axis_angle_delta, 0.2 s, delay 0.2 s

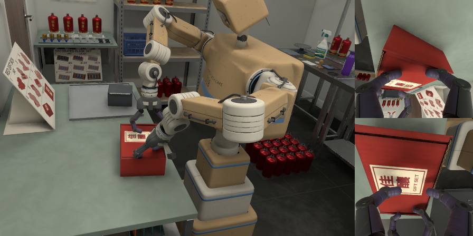R 363 35 92, 1 20 -98, -100 7 0, 47, tips 0 -32 130, 0 31 130. L 392 138 76, 24 -48 -84, 90 44 1, 45, tips 0 31 129, 0 -31 130. Base. Camera 594 970 685, -30 -83 -47, -95 29 10

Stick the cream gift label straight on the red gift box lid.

right position: 0.9 0.6 -0.2; rotation: -0.54 0.13 -0.83 1.5; gripper: 4.8; thumb: 0.0 0.0 0.0; index: 0.0 0.1 0.0
left position: -0.1 0.1 -0.4; rotation: 0.15 0.92 0.36 0.6; gripper: 5.1; thumb: 0.0 0.3 0.2; index: 0.0 -0.2 0.1
base: 0.0 0.0 0.0
